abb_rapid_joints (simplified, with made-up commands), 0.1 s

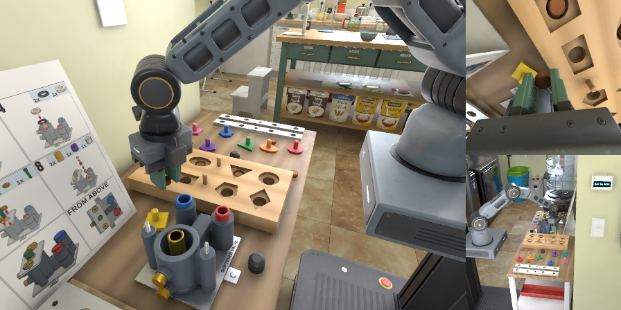R joints -29 48 78 -6 50 53, 561 260 80, 10 -4 -99, -34 -94 0, 22. Torso joints 511. Base. Camera 302 573 380, 30 -79 -54, -93 -36 2
MoveAbsJ [-29.0,48.3,77.9,-6.2,49.7,52.9], v10, fine, tool0;
g_MoveTo 22.3;
Set_torso [511.0];
Set_base [0.0,0.0,0.0];

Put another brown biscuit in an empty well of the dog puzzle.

MoveAbsJ [-25.3,44.6,85.2,-6.4,46.2,49.7], v300, fine, tool0;
g_MoveTo 21.0;
Set_base [0.2,0.0,0.0];
